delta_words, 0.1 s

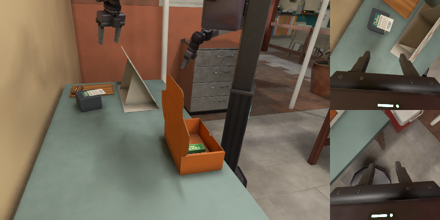R 145 400 1478, -34 92 16, 43 0 90, 48. L -241 166 992, -23 95 23, 70 0 71, 68. Base. Camera 1314, 2 45 89, 100 -4 0

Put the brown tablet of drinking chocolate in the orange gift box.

R right 0 L away 1 tipaway 0 B548498448
